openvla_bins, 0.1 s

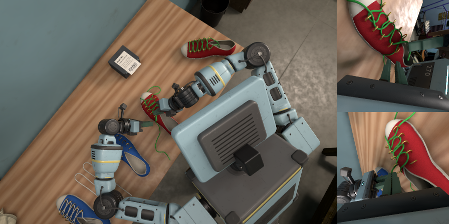R -55 3 1069, -64 31 70, 75 7 66, 1. L -91 56 1091, 75 -3 66, 66 9 -75, 12. Base. Camera 1175, 1 -19 -98

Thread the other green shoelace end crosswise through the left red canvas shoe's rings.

128 127 128 128 128 129 0 125 121 129 139 125 136 29 128 128 128
